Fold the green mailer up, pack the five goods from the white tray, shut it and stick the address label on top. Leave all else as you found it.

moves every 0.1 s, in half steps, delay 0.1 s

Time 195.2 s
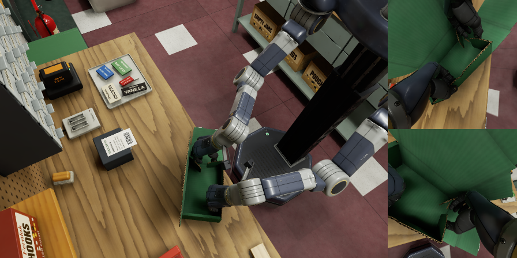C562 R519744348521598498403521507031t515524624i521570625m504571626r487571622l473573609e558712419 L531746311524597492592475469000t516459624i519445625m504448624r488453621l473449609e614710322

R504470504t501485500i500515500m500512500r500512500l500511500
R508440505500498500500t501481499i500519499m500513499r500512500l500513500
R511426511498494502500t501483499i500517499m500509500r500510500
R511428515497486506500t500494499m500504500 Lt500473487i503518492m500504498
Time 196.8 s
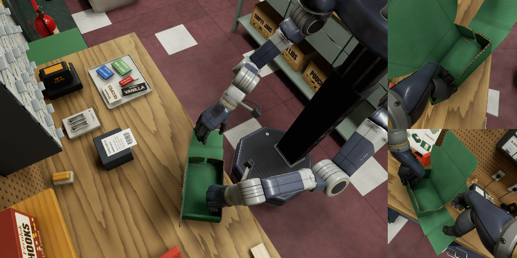C562 R522722363500599485417492444060t515509624i521584625m504584625r487585622l473587609e562724443 L531746311524597492592475469000t515459624i519445626m504448625r487453621l473449609e614710322

R504488526491468513500
R504490528491468511500
R506490528491468511500
R506490528489468513500
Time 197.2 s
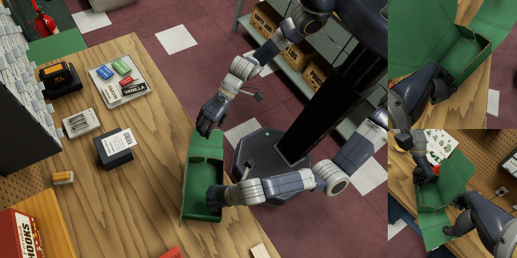C562 R523720369495597477435480427060t515509624i521584625m504584625r487585622l473587609e567728451 L531746311524597492592475469000t515459624i519445626m504448625r487453621l473449609e614710322

R506490526489468513500
R504488526491468513500e512504527
R504488526491468513500 Lt498473487r502504498
R504492528489468513500
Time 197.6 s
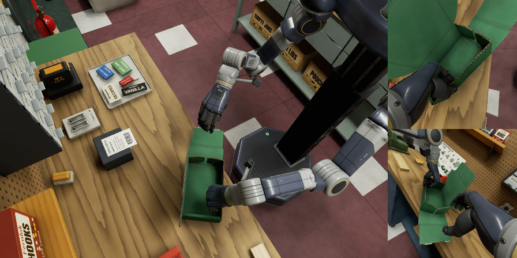C562 R524718374492594468456468416060t515509624i521584625m504584625r487585622l473587609e572731457 L531746311524597492592475469000t515459624i519445626m504448625r487453621l473449609e614710322

R507502534487470511500 Lm500502499r501505497
R506514540483474512500
R506538550475482512500
R507560558469490511500
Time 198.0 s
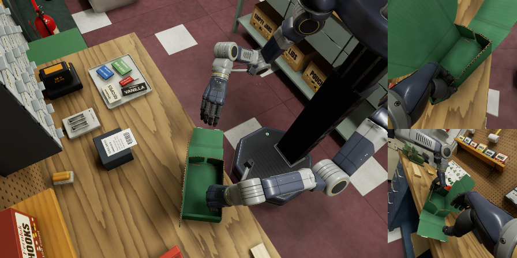C562 R525718381492590456479456413060t515509624i521584625m504584625r487585622l473587609e579733461 L531746311524597492592475469000t515460624i519446626m504448625r488454620l473449609e614710322

R509574561467496509500
R509578561466498507500
R507570554470500507500
R506558544476500506500
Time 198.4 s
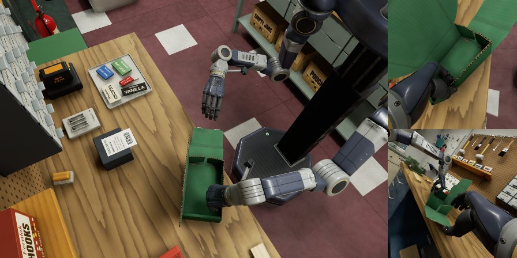C562 R526730391489577437486437424060t515509624i521584625m504584625r487585622l473587609e603737456 L531746311524597492592475469000t515460624i519446626m504448625r487454620l473449609e614710322

R504534526486500503500
hold
hold
hold
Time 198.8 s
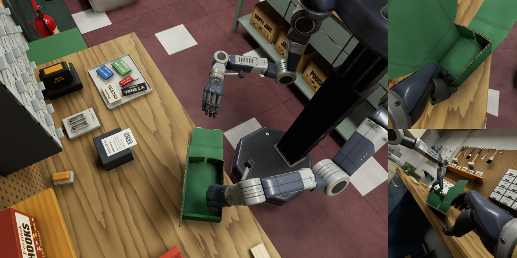C562 R526740399486566426488425435060t515509624i521584625m504584625r487585622l473587609e608737453 L531746311524597492592475469000t515460624i519446626m504448625r487454620l473449609e614710322

hold
hold
R502500500
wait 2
R508518499488500501500
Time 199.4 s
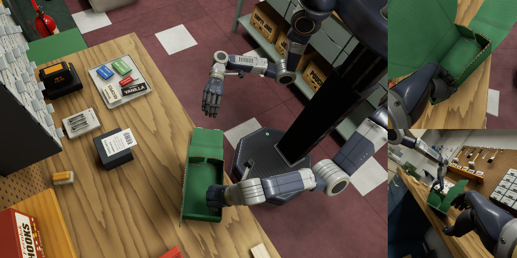C562 R526740398486567427488425434060t515509624i521584625m504584625r487585622l473587609e608737453 L531746311524597492592475469000t515460624i519446626m504448625r487454620l473449609e614710322

R514540499476500504500
R516558497472502506500
R516570495474502506500
R511576491482500504500
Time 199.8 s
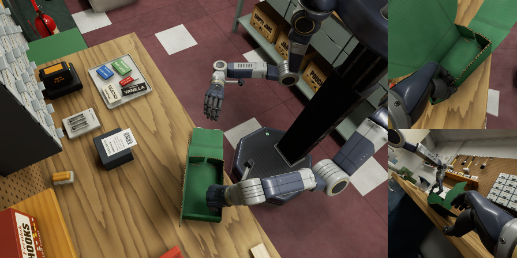C562 R528747398484555418490417446060t515509624i521584625m504584625r487585622l473587609e611737451 L531746311524597492592475469000t515460624i519446626m504448625r487454620l473449609e614710322

R505574486492500501500
R500566478496500500500
R499554468
R498532460
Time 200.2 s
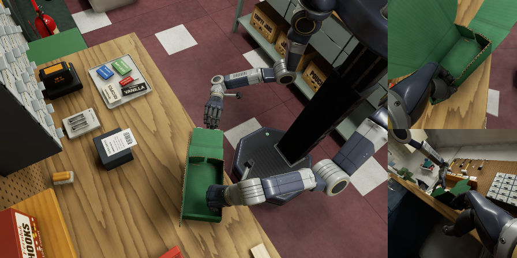C562 R529764393484547413491412454060t515509624i521584625m504584625r487585622l473587609e608737453 L531746311524597492592475469000t515460624i519446626m504448625r487454620l473449609e614710322

R498510454
R498484460504500500500
R497464470506500499500 Lm500501500
R496452480508502499500
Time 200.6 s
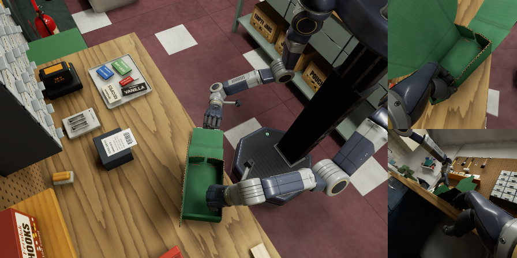C562 R529766385484548414491412453060t515509624i521584625m504584625r487585622l473587609e605737455 L531746311524597492592475469000t515460624i519446626m504448625r487454620l473449609e614710322

R497448486510502499500
R497446488510500497500
R497446488510500497500
R495448484510500499500
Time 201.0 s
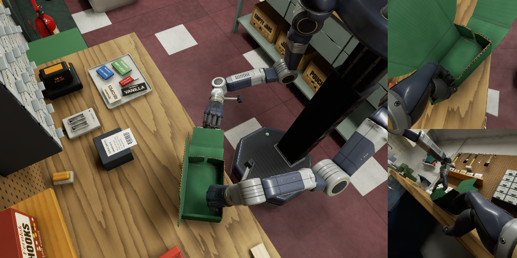C562 R528754381484555418489416446060t515509624i521584625m504584625r487585622l473587609e608737454 L532746311524597492592475469000t515460624i519446626m504448625r487454620l473449609e614710322

R494452480510500499500
R494456472508500499500
R493458466506500499500 Lt497473488r502505497
R493460464506500499500
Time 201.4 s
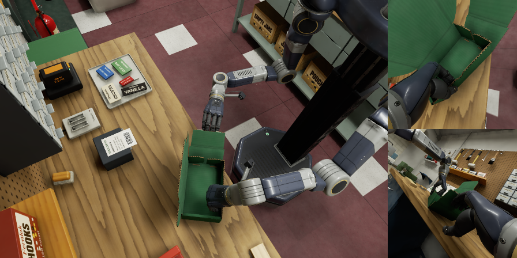C562 R526744376485561422488421440060t515509624i521584625m504584625r487585622l473587609e607737455 L531746311524597492592475469000t515460624i519446626m504448625r487454620l473449609e614710322

R494464460506500499500
R494476456502500500500
R496490452498500500500 Lt497473487r500504497
R498502452496500500500e469498509
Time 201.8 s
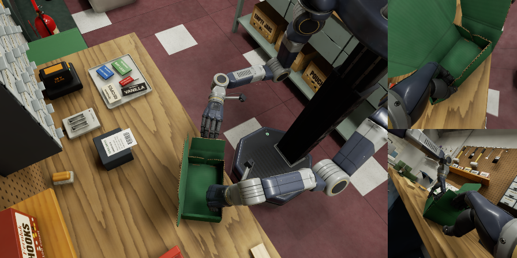C562 R524738367485563424488423438060t515509624i521584625m504584625r487585622l473587609e600737456 L531746311524597492592475469000t514460624i519446626m504448625r489454620l473449609e614710322

R500506452494500501500e469498509
R498506454494502503500
R500502452496500502500
R498498456
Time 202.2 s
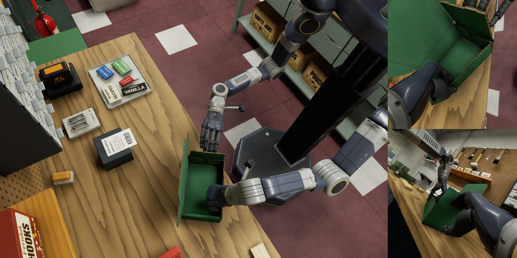C562 R524739356485560422488420441060t515509624i521584625m504584625r487585622l473587609e594737458 L531746311524597492592475469000t514460624i519446626m504448625r488454619l473449609e614710322

R498494458
R498492458506500499500
R498494460510500497500i501503500
R500496476508502499500
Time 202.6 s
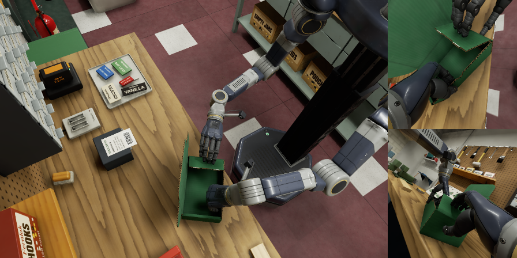C562 R523738347486562423488422439059t515509624i521584625m504584625r487585622l473587609e586735456 L531746311524597492592475470000t514460624i519446626m504448625r488454619l473449609e614710322

R501498492504502500500 Lr501503499
Ri500499500
hold
R502500500502500500500i499495500m500496500r500496500l500496500
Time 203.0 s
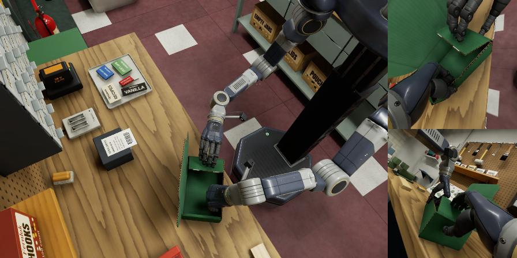C562 R523737345485564425487423437061t515508624i522585625m504584625r487585622l473587609e583735456 L531746311524597492592475470000t514460624i519446626m504448625r488453620l473449609e614710322

R502502498510500499500i499495500m500495500r500495500
R500504496520498496500i500495500r500495500l500496500
R500504496524498494500t501500500i500495500m500495500r500495500l500496500
R500504496524500494500i500495500m500495500r500495500l500496500
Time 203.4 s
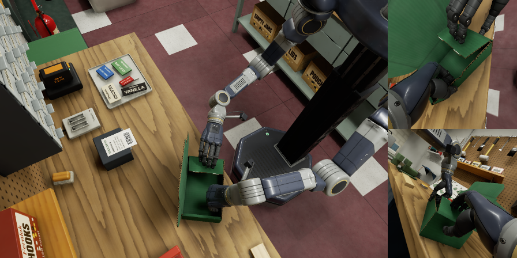C562 R523738344487571431487430430057t515509624i521580625m504582625r487580622l473582609e580734456 L531746311524597492592475470000t514460624i519446626m504447625r488453620l473449609e614710322

R500504496524500496500i500495500m500495500r500495500l500496500
R500506496526500496500i500495500m500495500r500495500l500496500
R500510496530500493500i500495500m500495500r500495500l500496500
R500514498532500493500t500502500i500499500m500499500r500497500l500496500e451474490
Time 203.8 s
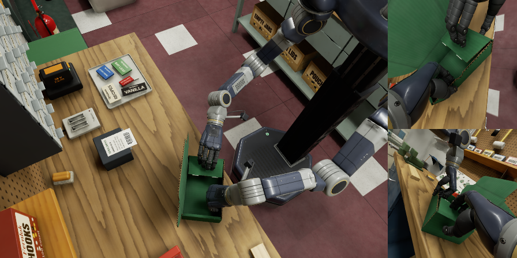C562 R523740344490582444485443420053t515509624i521576625m504578626r487574622l473577609e573731456 L531746311524597492592475470000t514460624i519446626m504447625r488453620l473449609e614710322

R500518498534500493500t500509499i500498499m500499499
R500520498534502493500
R500516500528502496500t500506500i500498500r500499500
R502514502524500496500
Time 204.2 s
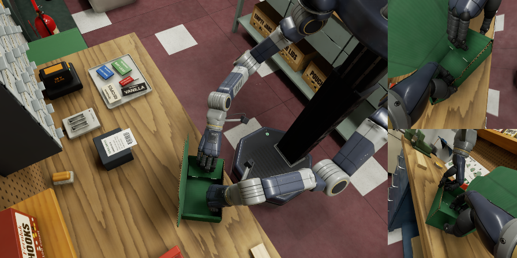C562 R523743344494594465482465408044t515515624i521573625m504576625r487572622l473574609e563725452 L531746311524597492592475470000t514460624i519446626m504447625r488453620l473449609e614710322

R502514504522500496500t500504500i500496500m500496500l500496500
R502514504520500496500t500505500i500495500l500495500
R502512504516500495500m500496500
R502508504514500497500t500504500i500495500m500496500l500496500
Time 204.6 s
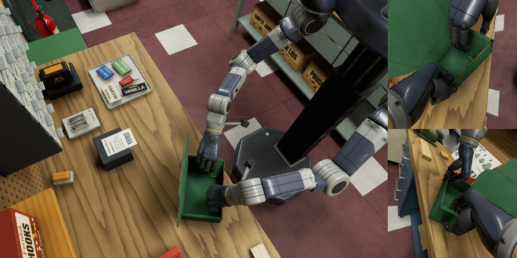C562 R523747345496598482481482403036t516520624i521570625m504572625r488571622l472570609e557721449 L531746311524597492592475470000t514460624i519446626m504447625r488453620l473449609e614710322

R503506506512500497500t500504499i500495499m500496500r500499500l500497500
R505504506512500497500t500504499i500495499m500496500l500496500
R504502504t500504499i500495499m500496500r500499500l500497500
R504502504504498500500t500504500i500495500r500499500
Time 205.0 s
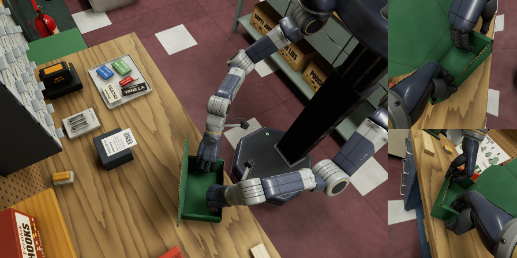C562 R523748346498600491481491402027t516525623i521566625m504569625r488570622l472566609e555719446 L531746311524597492592475469000t514460624i519446626m504447625r488453620l473449609e614710322

R503502506t500505500i500495500m500497500r500499500
R503500506502500500500t500506499i500494499m500496499r500498500l500499500
Rt500507498i500493498m500495499l500499500
Rt500507498i500491498m500494499l500498500
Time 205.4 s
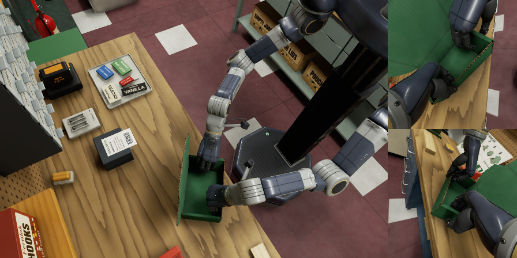C562 R523748347498600493481493402020t516530623i521564625m504566625r488569622l472565610e554719446 L531746311524597492592475469000t514460624i519446626m504447625r488453620l473449609e614710322

Rt500507498i499491498r500498500
Rt501508498i499490498
R501500506492500501500t501509498r500498499l500498499
R501500506486500501500t501511497i500490497m501495498r500498499
R503500508482500504500t501513497i500488497m501493498
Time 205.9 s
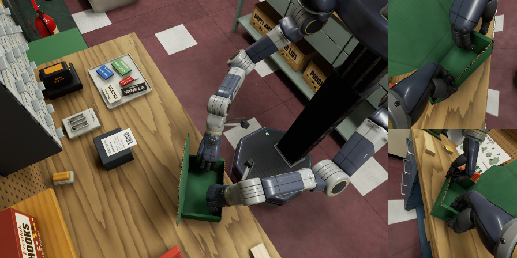C562 R523748347498599489481489402018t516531623i521563626m504565625r488566621l472563609e555719447 L531746311524597492592475469000t514460624i519446626m504447625r488453620l473449609e614710322

R501500506482500504500t501514496i500487496m500492498
R501498506480500504500t501515496i499486496
R501498506480500504500t501517495i499485495m500491497
R501498506480502504500t501518494r500499500l501498500
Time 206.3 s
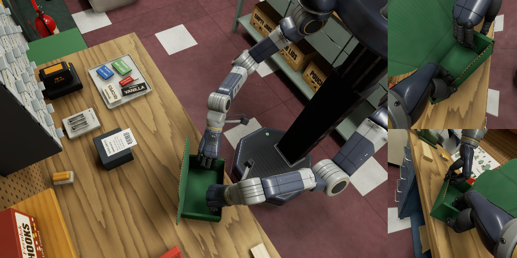C562 R523748347496597476482476405016t516532623i521562626m504564626r488566621l472564609e560724451 L531746311524597492592475469000t514460624i519446626m504447625r488453620l473449609e614710322

R501498506480502506500i499484494m501491496
R500498504480502506500t502519493m501490496r500498500
R500498504480502504500
Rt502521493i499483494m500490496r500497499
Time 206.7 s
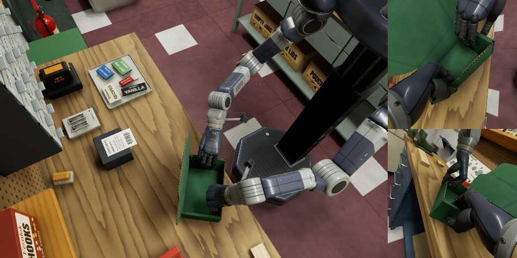C562 R524748347493593464483463409014t516533622i521561626m504563626r488565621l472566610e567728454 L531746311524597492592475469000t514460624i519446626m504447625r488453620l473449609e614710322

hold
Rt502522492r500498500l500495499
hold
hold
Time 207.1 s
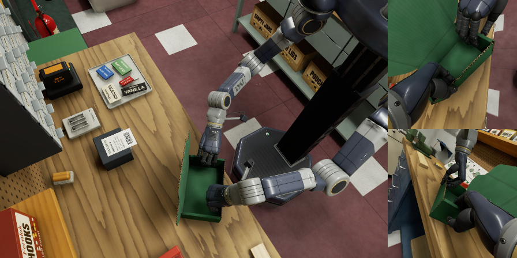C562 R523748348493592461483460410008t516534622i522557625m504559625r488563621l472565610e569729455 L531746311524597492592475469000t514460624i519446626m504447625r488453620l473449609e614710322

Rm500495498r500498500l501495499
hold
R500498498504500500500
R500498496514500499500i499490496m500497498r500498500 Lt499473487r501503499
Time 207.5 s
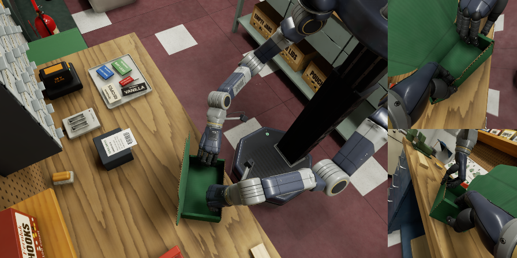C562 R523748348493592461483461410006t516535622i522556624m504558624r488561621l473565609e569729455 L531746311524597492592475469000t514460624i519446626m504447625r488453620l473449609e614710322

R499500494522502496500
R499502494526502494500r500498499
R499504492528502494500r500498499
R499506492528502496500t502523490i498487495m501494498l500498500
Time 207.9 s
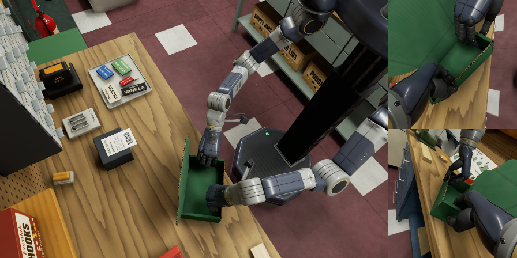C562 R523748347496597477482477404006t516535622i522555624m504558624r487560621l473562609e562725452 L531746311523597491592475469000t514459624i519445626m504447625r488453620l473449609e614710322

R502504496m501494499l499499500
R502504500498500500500t502524490i499488496l499499500
R502502504484500503500m500496499e518516521
R502502504478500504500l500498500
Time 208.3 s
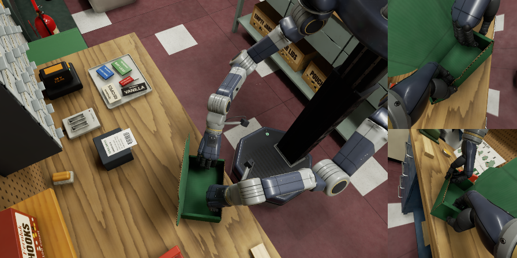C562 R523748347497599483481483403004t516535623i521554624m504556624r487559620l472561609e558722449 L531746311523597492592475469000t514459624i519446626m504447625r488453620l473449609e614709322

R502500504478500504500t503524490i499487495m500492497
R502498504478502504500
R502496504478502504500
R502496504476500506500l500495499
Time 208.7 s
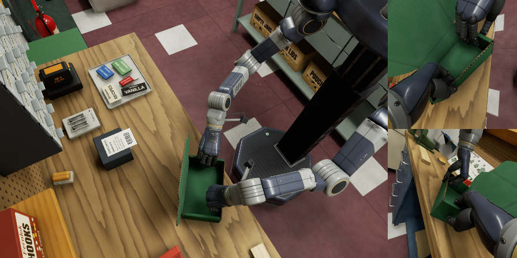C562 R523748347494595468482467407004t516536622i522554625m504556625r487560621l472563610e564726454 L531746311524597492592475469000t514460624i519446626m504447625r488453620l473449609e614710322

R500496504480502506500
hold
R498496500
hold
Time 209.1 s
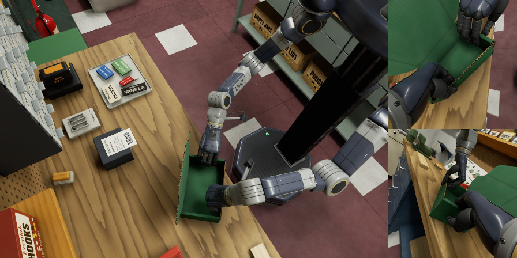C562 R524748348493591460484459410004t516535623i522554625m504556625r487560621l472564610e569729456 L531746311523597492592475469000t514459624i519446626m504447625r488453621l473449609e614710322

hold
R500498498508504499500
R501500494520504496500
R503500492524506494500
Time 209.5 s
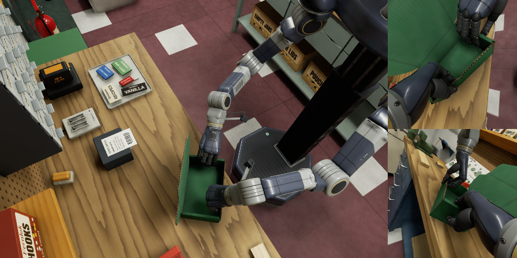C562 R524748348493593463483463409004t516536623i522554625m504556625r487560621l472563610e567728455 L531746311523597491592475469000t514459624i519445626m504447625r488453621l473449609e614710322

R503502492526506494500
R505504492528504494500
R505506493526504496500
R506506495516504497500
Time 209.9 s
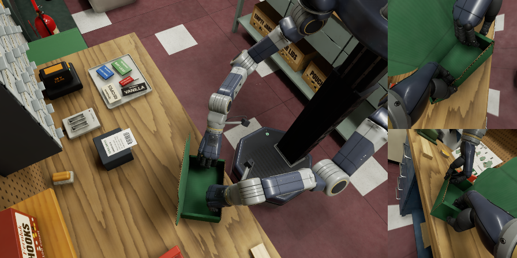C562 R524748347497599485479484403004t515535623i522553625m504555625r487559620l472560609e559723450 L531746311523597491592475469000t514459624i519446626m504447625r488453621l473449609e614710322

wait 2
R506504499t502519493i499492497m500494497l501498500
R506502499t501507498i500497499m500498499l500499500
R506500497t500499500i500501500m500501500r500501500l500501500
R506496499502500500500t500498500i500502500m500502500r500503500l500502500
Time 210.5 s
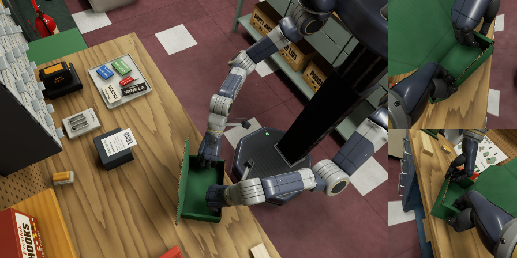C562 R524748347497599489478488403005t515534623i522553625m504555625r487559620l472560609e556721447 L531746311523597491592475469000t514459624i519446626m504447625r488453621l473449609e614710322

R506478499t500498500i500504500m500504500r500504500l500504500
R504458502t501497500i500504500m500504500r500505500l500505500
R502446502t501492500i500511500m500510500r500507501l500508500
R502446504i500510500r500505501
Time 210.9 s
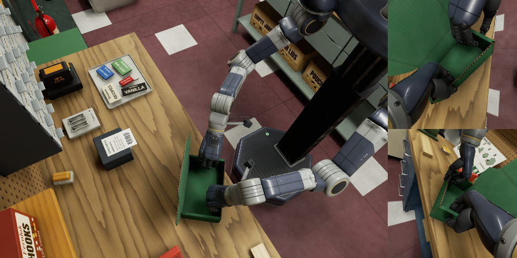C562 R524743347498599489478489403012t515530624i522557625m504559625r487563620l472564609e555719447 L531746311523597492592475469000t514459624i519446626m504447625r488453621l473449609e614710322

R503460514504498498500t500498500 Lt500473487r500504497
R504478522506494497500t499501501e483484508
R502496520504494500500
R501510514502496500500 Lr501503499
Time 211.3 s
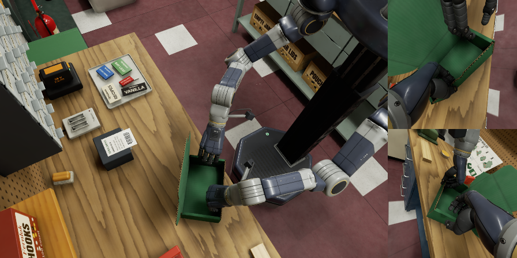C562 R524735349499600492480491402026t515525624i522566625m504567625r487567621l472570609e551716447 L531746311523597492592475469000t514459624i519446626m504447625r488453620l473449609e614710322

R503516508i499501500 L504504504
R502516504502500500500
R500514502
R500518502m500500501
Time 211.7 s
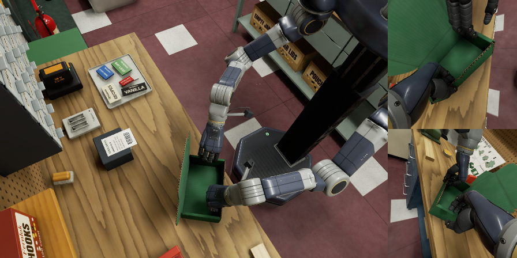C562 R524737351499600492482492402026t515526625i521567625m504567624r487567621l472570609e552717448 L531746311523597492592475469000t514459624i519445626m504447625r488453620l473449609e614710322

R500520502
R502524504m500501502
R502518504
Ri500499501m501498501r500498500
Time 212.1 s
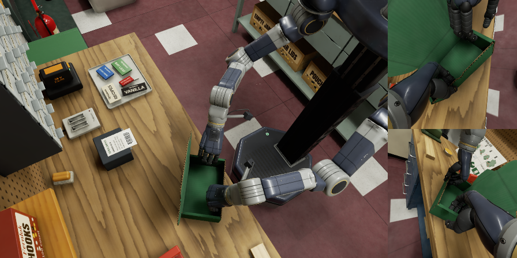C562 R524740350498600492482492402028t515526625i521568625m504569626r487569621l472570609e553718448 L531746311524597492592475469000t515459624i519446626m504447625r488453620l473449609e614710322

Rm501498500
R500502504m500497500
Ri500498500m500497499r500497500
R500496496r500496500
R499488490i501498499m500497498
